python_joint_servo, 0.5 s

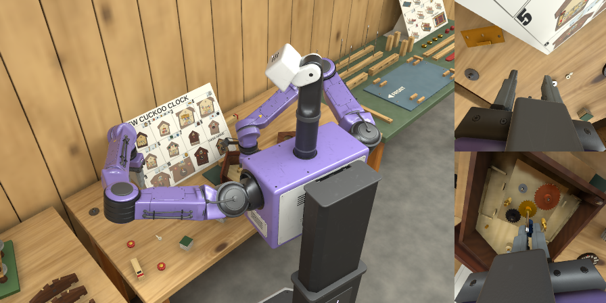R joints 111 16 70 118 80 82 24, 335 18 909, 0 0 -100, -74 67 0, 11. L joints 134 72 43 101 -46 -101 12, 480 407 958, 0 -2 -100, -67 -74 1, 43. Torso joints 721. Base. Camera -691 637 2031, 68 -35 -64, -50 -87 -5
right.servo_j([1.943, 0.274, 1.229, 2.055, 1.389, 1.428, 0.426])
right.gripper.move(0.011)
left.servo_j([2.339, 1.253, 0.757, 1.766, -0.811, -1.755, 0.216])
left.gripper.move(0.043)
torso.move(0.721)
base.move(0.000, 0.000, 0.000)

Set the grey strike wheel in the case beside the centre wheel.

right.servo_j([1.942, 0.275, 1.227, 2.055, 1.388, 1.427, 0.427])
right.gripper.move(0.000)
left.servo_j([2.101, 1.160, 0.755, 1.253, -0.790, -1.596, -0.286])
